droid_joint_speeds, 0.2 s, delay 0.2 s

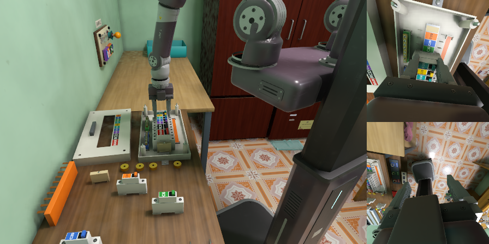R joints -8 13 0 119 0 47 8, 388 -143 370, 0 0 -100, 0 -100 0, 94. L joints 27 27 67 70 1 16 132, 360 342 71, 0 -1 -100, -34 -94 1, 44. Torso joints 828. Base. Camera -372 629 502, 75 -40 -52, -46 -89 2

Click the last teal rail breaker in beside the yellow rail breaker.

[0.00, 0.00, 0.00, 0.00, 0.00, 0.00, 0.01, 0.00, -0.01, 0.03, -0.02, -0.02, -0.07, 0.05, 0.08, 0.38, 0.001, 0.000, 0.000, 0.00]
